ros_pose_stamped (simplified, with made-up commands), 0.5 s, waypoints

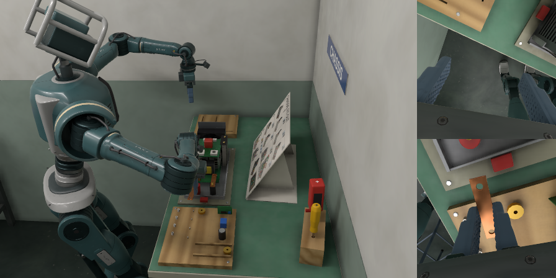R 362 -184 71, 1 -1 -100, 86 -51 1, 17. L 524 298 215, 0 0 -100, -24 -97 0, 84. Base. Camera 44 -1335 995, 28 81 -51, 94 -35 -4
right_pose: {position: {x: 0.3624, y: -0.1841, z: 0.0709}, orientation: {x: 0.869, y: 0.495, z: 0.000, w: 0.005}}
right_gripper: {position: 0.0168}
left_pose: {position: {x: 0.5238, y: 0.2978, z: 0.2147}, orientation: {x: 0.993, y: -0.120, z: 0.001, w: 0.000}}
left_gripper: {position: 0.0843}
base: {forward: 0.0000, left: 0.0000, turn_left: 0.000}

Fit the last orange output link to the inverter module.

right_pose: {position: {x: 0.4118, y: -0.0930, z: 0.0844}, orientation: {x: 0.852, y: 0.523, z: 0.002, w: 0.002}}
right_gripper: {position: 0.0000}
left_pose: {position: {x: 0.5236, y: 0.2975, z: 0.2151}, orientation: {x: 0.993, y: -0.120, z: 0.001, w: 0.001}}
base: {forward: 0.0004, left: 0.0000, turn_left: 0.000}
